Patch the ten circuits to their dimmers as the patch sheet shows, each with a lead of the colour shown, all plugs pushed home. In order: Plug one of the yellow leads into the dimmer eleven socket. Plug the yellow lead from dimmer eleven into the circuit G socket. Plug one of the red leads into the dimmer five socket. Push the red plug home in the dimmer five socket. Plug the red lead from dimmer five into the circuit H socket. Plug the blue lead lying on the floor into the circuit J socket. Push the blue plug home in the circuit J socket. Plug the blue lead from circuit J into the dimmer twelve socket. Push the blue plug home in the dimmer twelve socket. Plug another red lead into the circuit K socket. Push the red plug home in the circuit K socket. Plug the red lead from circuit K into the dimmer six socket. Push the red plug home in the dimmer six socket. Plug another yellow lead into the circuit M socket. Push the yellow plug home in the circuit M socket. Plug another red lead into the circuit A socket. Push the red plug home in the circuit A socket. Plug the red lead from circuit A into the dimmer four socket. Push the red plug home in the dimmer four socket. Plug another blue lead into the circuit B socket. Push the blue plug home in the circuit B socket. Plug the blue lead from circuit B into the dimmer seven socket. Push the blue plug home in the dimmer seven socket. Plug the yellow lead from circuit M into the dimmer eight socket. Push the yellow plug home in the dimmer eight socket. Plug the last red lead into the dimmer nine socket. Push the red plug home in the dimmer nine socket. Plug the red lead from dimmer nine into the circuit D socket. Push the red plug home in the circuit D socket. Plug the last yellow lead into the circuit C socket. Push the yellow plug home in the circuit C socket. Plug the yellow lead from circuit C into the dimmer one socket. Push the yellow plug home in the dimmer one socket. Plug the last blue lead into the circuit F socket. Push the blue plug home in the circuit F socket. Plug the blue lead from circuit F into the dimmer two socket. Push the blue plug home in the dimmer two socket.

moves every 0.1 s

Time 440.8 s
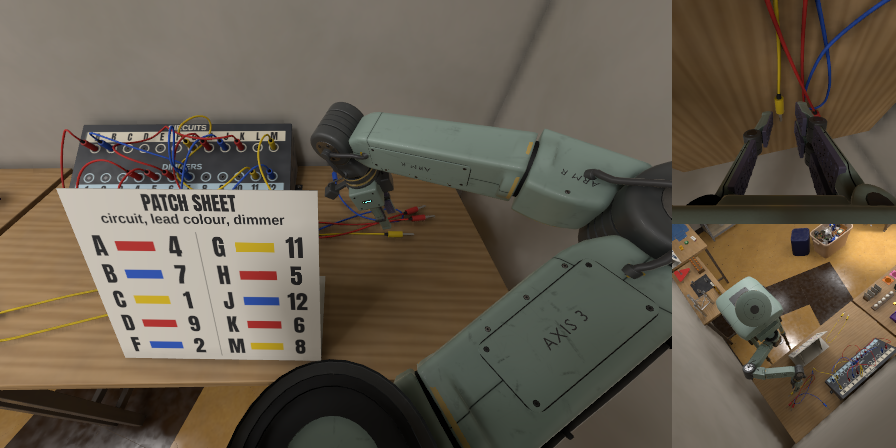C547 R527602353545588517506478597028e571540287 E498547

R506510500507502487500
R506513500507501486500
R506516499506501487500
R506520499504501492500
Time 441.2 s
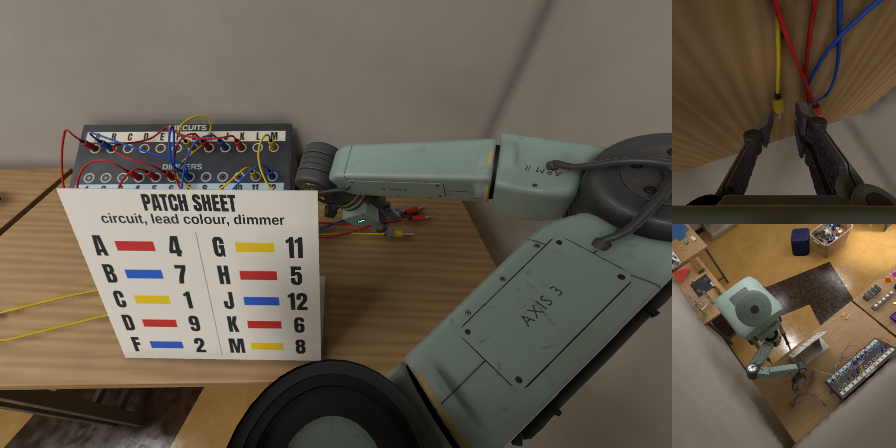C547 R530608353561575523502469595028e566537292 E498547

R506522499
R504518499
R502512500
R501506500
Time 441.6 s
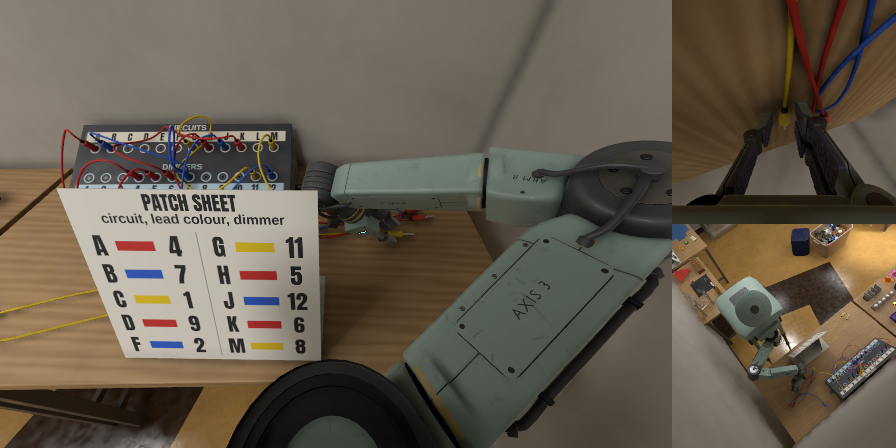C547 R531614353562574524502468595028e567540294 E498547

R501504500500500500472
hold
R501503501
hold
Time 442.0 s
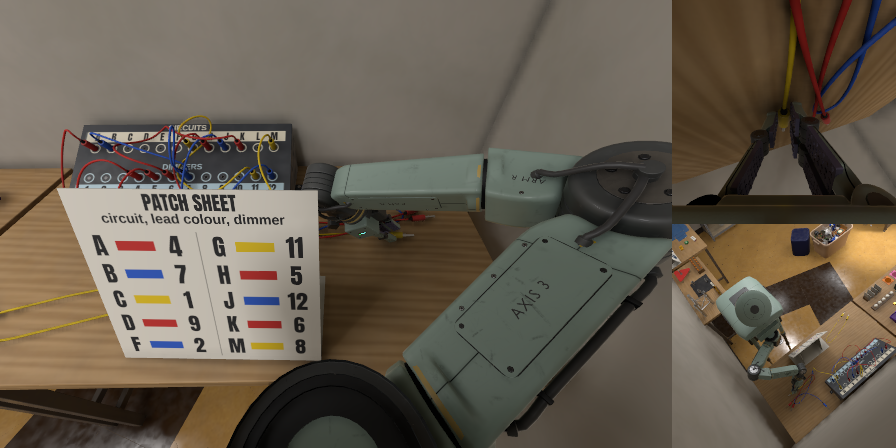C547 R531615353563574524502468595016e566540294 E498547

hold
hold
hold
hold
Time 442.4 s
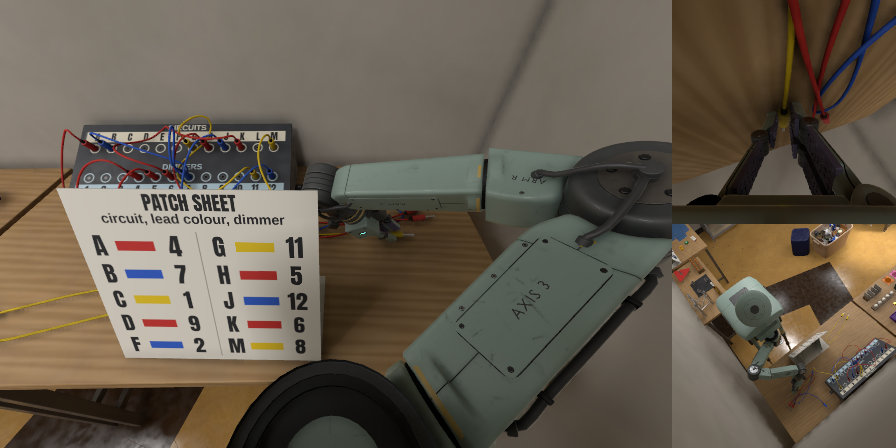C547 R531615353563574524502468595015e566540294 E498547

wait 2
R500496500
R500489500
R500477499499499501500
R499468498498498503500e504489485
